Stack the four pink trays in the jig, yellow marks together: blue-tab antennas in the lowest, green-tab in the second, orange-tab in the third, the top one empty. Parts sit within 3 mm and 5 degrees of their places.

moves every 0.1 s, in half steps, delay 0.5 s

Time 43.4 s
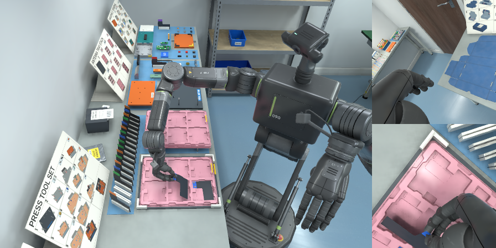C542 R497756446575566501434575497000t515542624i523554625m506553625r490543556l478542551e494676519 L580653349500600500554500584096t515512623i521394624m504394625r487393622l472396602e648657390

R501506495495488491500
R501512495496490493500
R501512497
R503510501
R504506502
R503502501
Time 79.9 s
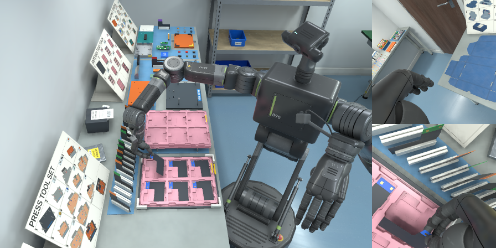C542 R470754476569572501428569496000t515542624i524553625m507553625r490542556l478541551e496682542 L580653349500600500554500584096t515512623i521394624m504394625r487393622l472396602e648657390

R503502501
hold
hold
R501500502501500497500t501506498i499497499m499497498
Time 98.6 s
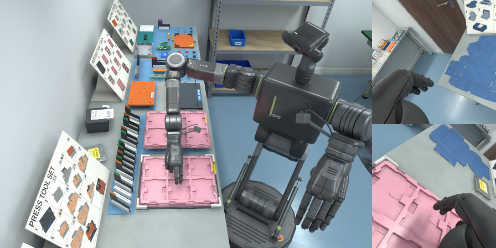C542 R502757454503600500504500400096t515488623i524605624m506606625r490540566l479539559e498683552 L580653349500600500554500584096t515512623i521394624m504394625r487393622l472396602e648657390

R460478496500512500500t500514500i500488500m500488500
R450490495501512502500t500512500i500488500m500488500
R448496494501512502500t500510500i500488500m500488500
R450496495500512500500t500509500i500488500m500488500
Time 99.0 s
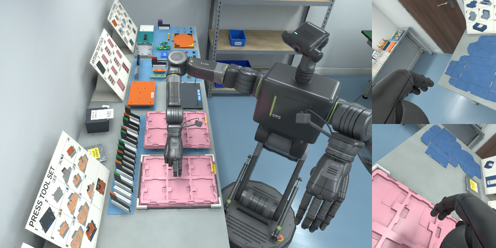C542 R501746454502600500498500400072t515503624i524589625m506591625r490540566l479539559e499682555 L580653349500600500554500584096t515512623i521394624m504394625r487393622l472396602e648657390

R450494495498512501500t500509500i500488500m500488500
R450494495499512503500t500510500i500494500m500490500
R449494496501512502500t500506500i500496500m500495500
R451496497501512502500t500504500m500497500e492490484
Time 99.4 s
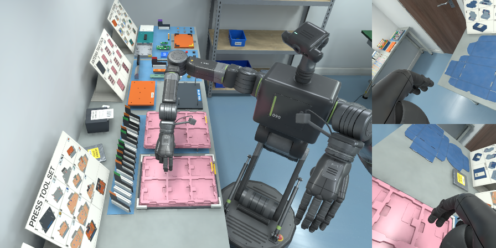C542 R491742453502600500489500401041t515519624i524574625m506576625r490540566l479539559e499681554 L579653349500600500554500584096t515512623i521394624m504394625r487393622l472396602e648657390

R451496497499514503500t500500499i500498500m500499500
R449494493499514503500t500505499i500496499m500497499r500500499l500500499
R449494496501512502500t500502500i500499500m500499500r500500501l501500500
R449494496501512502500t500503499i500499499m500499499r499500500
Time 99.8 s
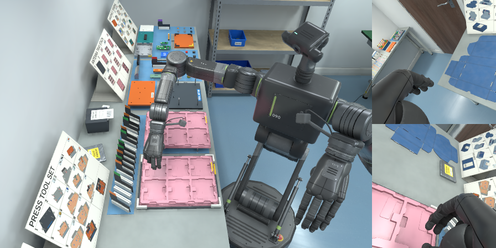C542 R480742452502600500480500402018t515529624i524562626m506562625r490540566l479539559e498681552 L580653349500600500554500584096t515512623i521394624m504394625r487393622l472396602e648657390

R450496495498512501500t501507498i499498499m500497499r500501498l500500498
R449496496498512501500t500499500i500501500m500501500r500501500l500500501
R450494495501512502500r500500501l500500501
R450494495501512502500t499496502
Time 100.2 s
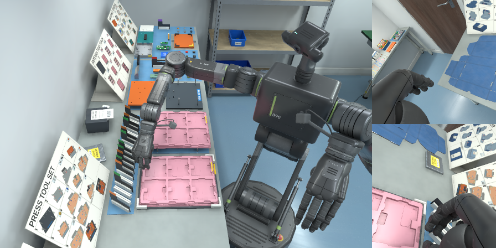C542 R468741451501600500470500404011t515533624i524559625m506560625r490540565l478539559e497679548 L580653349500600500554500584096t515512623i521394624m504394625r487393622l472396602e648657390

R450494495501512502500e494492471
R449496496499514503500i500501500e494492466
R450494495499512503500
R454502497501512502500
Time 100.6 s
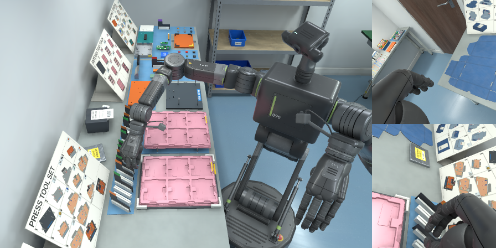C542 R457741450501600500462500407007t516536623i523558625m506559624r490541565l479539559e496679544 L579653349500600500554500584096t515512623i521394624m504394625r487393622l472396602e648657390

R464518498501510502500
R476536498498506501500
R487548498
R498550501
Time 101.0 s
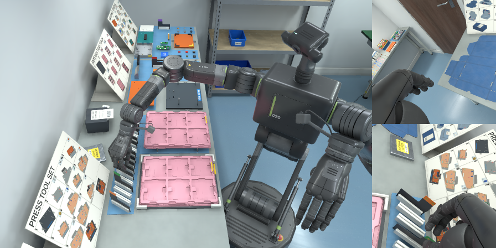C542 R445740449501600500453500412012t515533625i524560625m506561625r490540566l479539560e495678537 L579653349500600500554500584096t515512623i521394624m504394625r487393622l472396602e648657390

R503536501
R504520500
hold
hold
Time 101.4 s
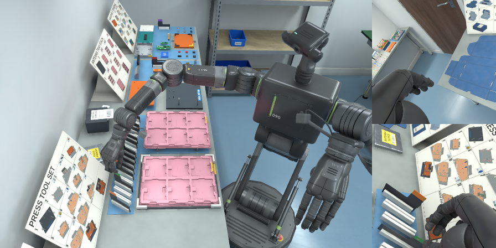C542 R437746448501600500448500414012t515533625i524560625m506561625r490540566l479539560e494680531 L579653349500600500554500584096t515512623i521394624m504394625r487393622l472396602e648657390

hold
hold
Rt500504499i500498500m500498500
Rt500506499i500496500m500496500
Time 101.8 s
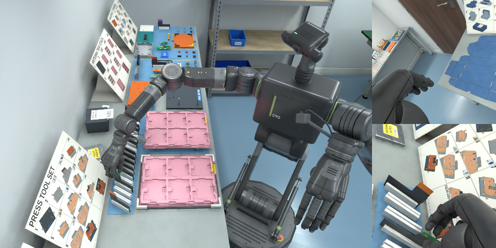C542 R437754448500600500448500414012t515533625i524560625m506561625r490540566l479539560e494683529 L579653349500600500554500584096t515512623i521394624m504394625r487393622l472396602e648657390

Rt500506500
Ri500495500m500496500
Rt500503500i500495500m500496500
Rt500504500i500495500m500496500
Ri500495500m500496500
Rt500502499i500499499m500501500
Rt501507498i499497499m500499499r500500499l500500499
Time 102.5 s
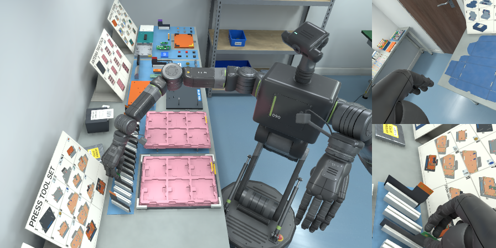C542 R437754448500600500448500414004t515538624i524557625m506557625r490540566l479539560e494683529 L579653349500600500554500584096t515512623i521394624m504394625r487393622l472396602e648657390

Rt501512496i498496498m500497498r500500497l500500497
R503496501t501513495i498494497m500495497l501500497
R503488501i498493497r500500497
R504474500t501512495i498492497m500494497r500500497l501501497
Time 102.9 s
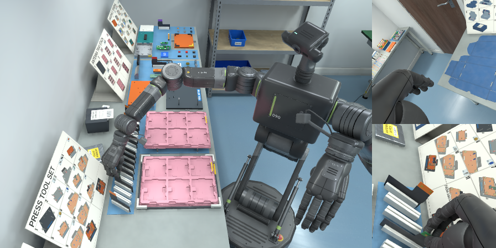C542 R437754448500600500448500414000t515540625i524553626m506554625r490540566l479539560e494683529 L580653349500600500554500584096t515512623i521394624m504394625r487393622l472396602e648657390

R511454496
R526440489502502499500r500500497e500472507
R551446481504506495500m499495498r500500497l500500498e501468506
R575464478507514489500e502470503
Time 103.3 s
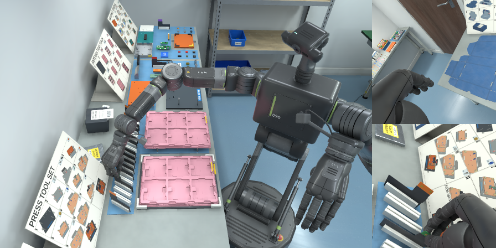C542 R437754448500600500448500414000t515542624i524553626m506554625r490540564l479539558e494683529 L579653349500600500554500584096t515512623i521394624m504394625r487393622l472396602e648657390

R597482484511524479500r500501497l500500498
R611504494516532472500
R615512501520538467500
R614512504521542464500t502512496r500501498l500501499e501486478
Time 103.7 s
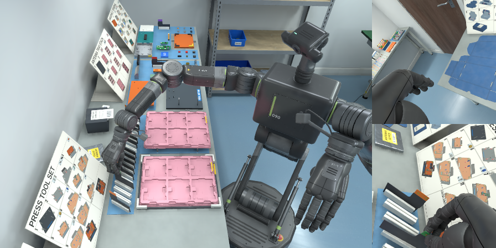C542 R439746447500600500448500415000t515542624i523553625m507553624r490540561l479540555e494680531 L579653349500600500554500584096t515512623i521394624m504394625r487393622l472396602e648657390

R617514505521544464500e501484478
R616514507521542464500e500492477
R616514507521542464500r500502499l500501499e500494477
R619516508521542462500e500498472
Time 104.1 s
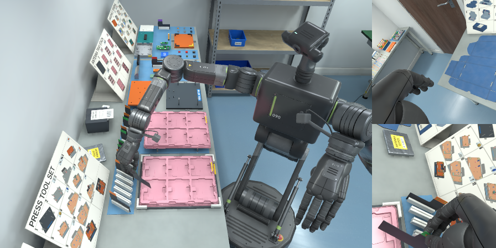C542 R459742444515599506436514425000t515542624i523553625m506554625r490541558l479540553e494674532 L580653349500600500554500584096t515512623i521394624m504394625r487393622l472396602e648657390

R616516507520542463500e500502472
R612516508519540465500e499506479
R603520508516536469500e499510479
R585524505513526476500
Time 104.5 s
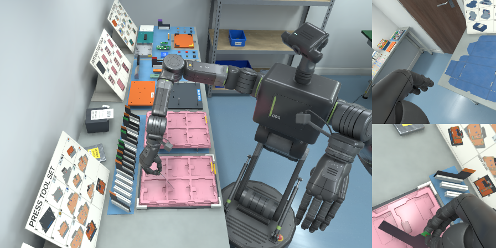C542 R484745445542590511423542451000t515542624i523553625m506554625r490542556l478541552e495672528 L580653349500600500554500584096t515512623i521394624m504394625r487393622l472396602e648657390

R556522504508516486500
R530516503503506493500
R513508502501502497500
hold
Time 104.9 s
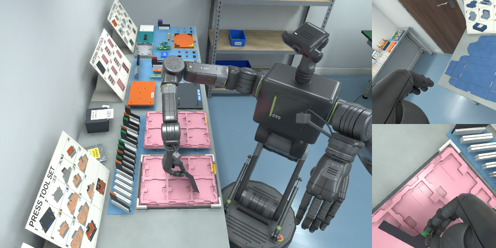C542 R510749446566575507427566483000t515542624i523553625m506554625r490543556l478542551e494672524 L580653349500600500554500584096t515512623i521394624m504394625r487393622l472396602e648657390

R503498501
hold
hold
R502502499502502496500
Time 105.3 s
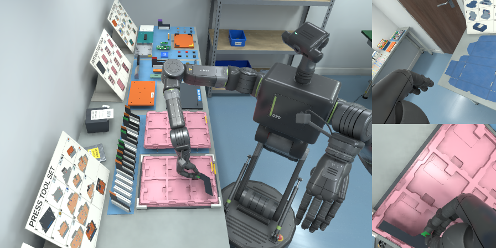C542 R523753447575566502434575497000t515542624i523553625m506554625r490543556l478542551e494674521 L580653349500600500554500584096t515512623i521394624m504394625r487393622l472396602e648657390

R502506496506502494500
R501510497505502497500
R502514499
R501512502
R503508501500500500500
hold
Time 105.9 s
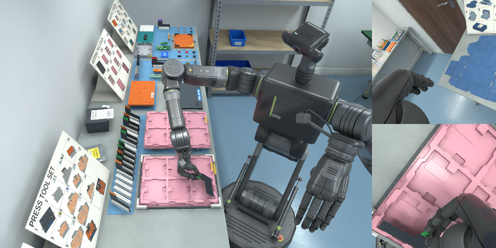C542 R523754447576565502435576498000t515542624i523553625m506554625r490543556l478542551e494674521 L580653349500600500554500584096t515512623i521394624m504394625r487393622l472396602e648657390

R503500501
hold
hold
R501500502501500497500t501509497i499495499m500496499
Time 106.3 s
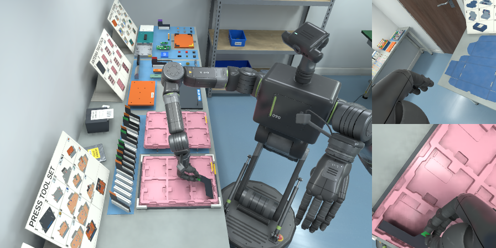C542 R523757447577563502436577501000t515542624i523553625m506554625r490543556l478542551e494676519 L579653349500600500554500584096t515512623i521394624m504394625r487393622l472396602e648657390

R498502501499500494500t500503499i500498499m500499499
R498502501500500493500t500499500i500501500m500501500
R497502499500498496500t500499500
R499508498500486507500t500498500i500502500m500502500
R499514498499474517500t500498500i500502500m500503500
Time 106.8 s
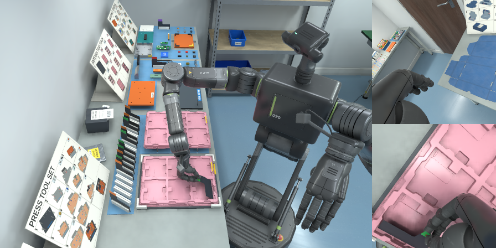C542 R523758447577563502437577501000t515542624i523553625m506554625r490543556l478542551e494676518 L580653349500600500554500584096t515512623i521394624m504394625r487393622l472396602e648657390

R499516498496468524500t500494500i500506500m500506500r500499501l500499501
R493512500493470527500m500504500r500499502e504484479
R472498500492476530500r500498506l501498505e502484492
R452480498491482528500r500499504l501499503e499496517
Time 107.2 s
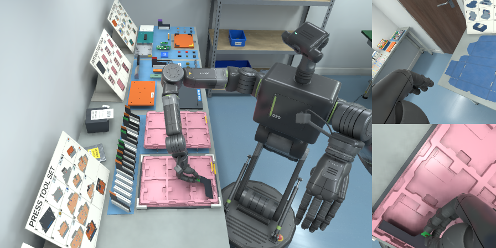C542 R522759447580560503440580500000t515540624i523554626m506555625r490543556l478542551e494677518 L579653349500600500554500584096t515512623i521394624m504394625r487393622l472396602e648657390

R463468501492488521500r500498507l501499506e497502523
R482458501492490514500e500488519
R481446507491484512500r500499505l500499504
R464430510487478517500l500500502
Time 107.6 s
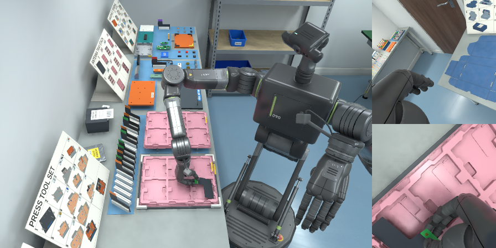C542 R521763447567572517430569485009t515535624i523559626m506560625r490542556l478541551e495676514 L580653349500600500554500584096t515512623i521394624m504394625r487393622l472396602e648657390

R436444525485474518500l500500501
R408462534485472518500
R389476541485472518500e506510576
R382482545484472519500e509512574
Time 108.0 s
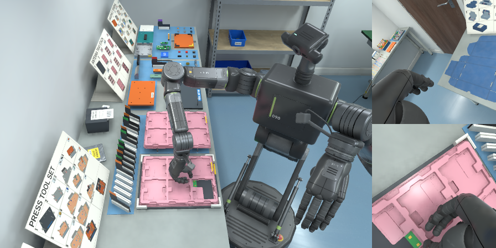C542 R512758447553583519422556473011t515534624i523560626m506560625r491540564l479540557e494674518 L579653349500600500554500584096t515512623i521394624m504394625r487393622l472396602e647657390

R381484546485472521500
R382486545485472521500
R381486543485472521500
R382484545482474520500
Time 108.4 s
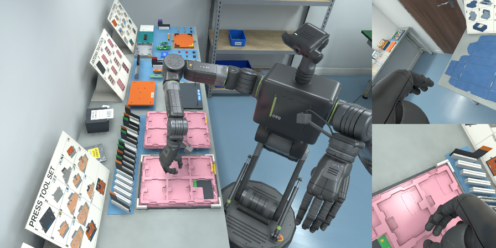C542 R498746451538591518422542453011t515534624i523560626m506560625r490540566l478539559e495673532 L580653349500600500554500584096t515512623i521394624m504394625r487393622l472396602e648657390

R384486544482474520500
R389490543485474521500
R409508536490478518500
R437528526491484512500
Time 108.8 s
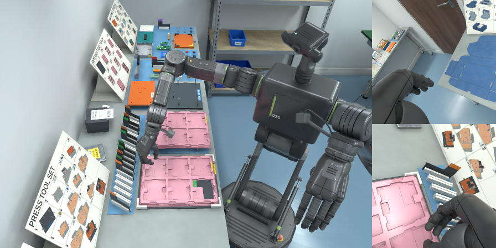C542 R471744460522597513430525434011t515534624i523560626m506560625r490540566l478539559e497676546 L579653349500600500554500584096t515512623i521394624m504394625r487393622l472396602e648657390

R468544512495490508500e493504485
R490550503e495502484
R502538499
R504524502
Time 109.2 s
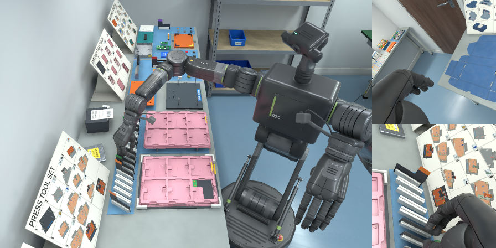C542 R445742469506600504442507419011t515534624i523560626m506560625r490540566l478539559e498680552 L579653349500600500554500584096t515512623i521394624m504394625r487393622l472396602e648657390

hold
hold
hold
hold
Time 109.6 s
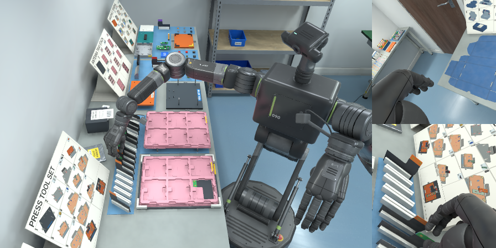C542 R435750473500600500448500414011t515534624i523560626m506560625r490540566l478539559e497681549 L579653349500600500554500584096t515512623i521394624m504394625r487393622l472396602e648657390

hold
hold
hold
R504496500
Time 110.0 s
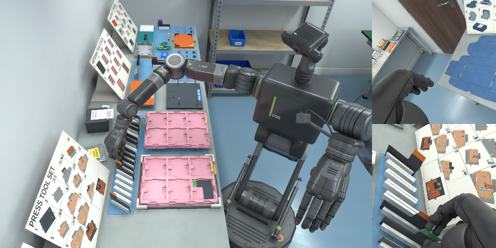C542 R435754473500600500448500414011t515534624i523560626m506560625r490540566l478539559e497682548 L580653349500600500554500584096t515512623i521394624m504394625r487393622l472396602e648657390

hold
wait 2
Rt500505500i500494500m500496501
hold
Rt500505500i500493499m500495500
